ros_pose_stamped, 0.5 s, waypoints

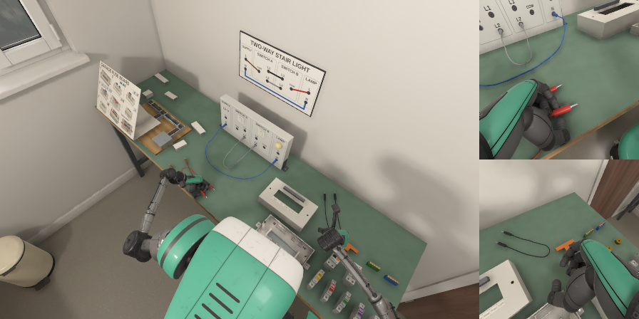R 458 -101 176, 24 45 -86, 57 -78 -26, 14, tips 18 27 107, 17 68 108, 6 44 74, -10 40 66, -21 39 59. L 296 473 -4, -7 -43 -90, -99 15 1, 8, tips 18 -30 107, 18 -63 108, 6 -44 74, -10 -40 66, -22 -39 59. Base. Camera -61 -67 1146, 46 38 -80, 66 -75 2
right_pose: {position: {x: 0.4581, y: -0.1009, z: 0.1757}, orientation: {x: -0.926, y: -0.267, z: -0.187, w: 0.192}}
right_gripper: {position: 0.0141}
right_thumb: {thumb_x: 0.0176, thumb_y: 0.0266, thumb_z: 0.1068}
right_index: {index_x: 0.0172, index_y: 0.0675, index_z: 0.1082}
right_middle: {middle_x: 0.0059, middle_y: 0.0438, middle_z: 0.0744}
right_ring: {ring_x: -0.0100, ring_y: 0.0403, ring_z: 0.0660}
right_little: {little_x: -0.0213, little_y: 0.0392, little_z: 0.0592}
left_pose: {position: {x: 0.2959, y: 0.4734, z: -0.0035}, orientation: {x: 0.637, y: -0.738, z: 0.143, w: 0.173}}
left_gripper: {position: 0.0081}
left_thumb: {thumb_x: 0.0178, thumb_y: -0.0305, thumb_z: 0.1065}
left_index: {index_x: 0.0181, index_y: -0.0632, index_z: 0.1077}
left_middle: {middle_x: 0.0065, middle_y: -0.0439, middle_z: 0.0741}
left_ring: {ring_x: -0.0102, ring_y: -0.0400, ring_z: 0.0660}
left_little: {little_x: -0.0216, little_y: -0.0390, little_z: 0.0592}
base: {forward: 0.0000, left: 0.0000, turn_left: 0.000}

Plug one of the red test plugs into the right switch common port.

right_pose: {position: {x: 0.4583, y: -0.1006, z: 0.1757}, orientation: {x: -0.926, y: -0.267, z: -0.187, w: 0.192}}
right_thumb: {thumb_x: 0.0176, thumb_y: 0.0259, thumb_z: 0.1075}
right_index: {index_x: 0.0172, index_y: 0.0674, index_z: 0.1082}
right_middle: {middle_x: 0.0057, middle_y: 0.0439, middle_z: 0.0738}
right_ring: {ring_x: -0.0100, ring_y: 0.0403, ring_z: 0.0653}
right_little: {little_x: -0.0210, little_y: 0.0392, little_z: 0.0592}
left_pose: {position: {x: 0.2960, y: 0.4733, z: -0.0043}, orientation: {x: 0.637, y: -0.738, z: 0.143, w: 0.173}}
left_gripper: {position: 0.0000}
left_thumb: {thumb_x: 0.0177, thumb_y: -0.0354, thumb_z: 0.1065}
left_index: {index_x: 0.0192, index_y: -0.0539, index_z: 0.1077}
left_middle: {middle_x: 0.0065, middle_y: -0.0435, middle_z: 0.0736}
left_ring: {ring_x: -0.0102, ring_y: -0.0399, ring_z: 0.0659}
left_little: {little_x: -0.0214, little_y: -0.0390, little_z: 0.0592}
